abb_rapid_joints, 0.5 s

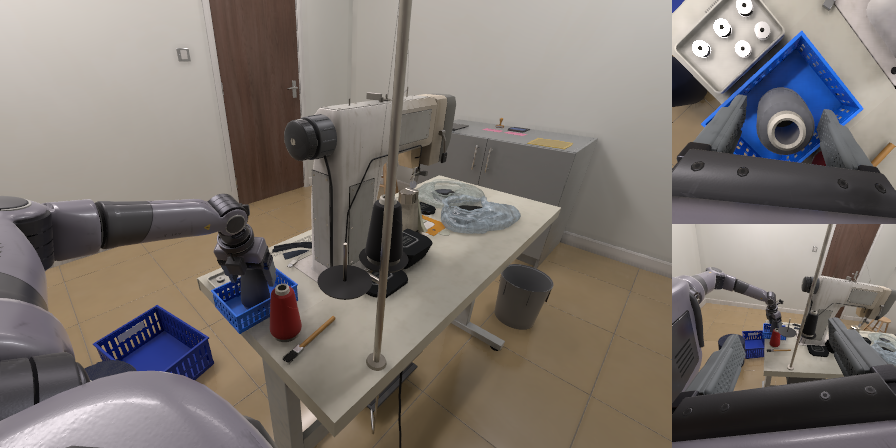R joints 52 9 3 130 -87 91 -18, 326 -78 463, 10 99 -7, 93 -7 35, 94. L joints -28 89 13 86 -104 58 40, 402 637 78, 28 23 -93, 62 -79 -1, 80. Torso joints 335. Camera 121 66 528, 61 64 -46, 72 -69 0
T_ROB_R: MoveAbsJ [52.0,8.6,3.2,129.9,-87.2,91.1,-18.2], vmax, fine, tool0;
T_ROB_R: g_MoveTo 94.0;
T_ROB_L: MoveAbsJ [-28.5,89.4,13.3,86.1,-104.0,58.2,39.8], vmax, fine, tool0;
T_ROB_L: g_MoveTo 79.7;
Set_torso [334.9];

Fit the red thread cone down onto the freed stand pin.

T_ROB_L: MoveAbsJ [-24.6,80.4,27.0,95.9,-111.7,77.0,38.8], vmax, fine, tool0;
T_ROB_L: g_MoveTo 93.7;
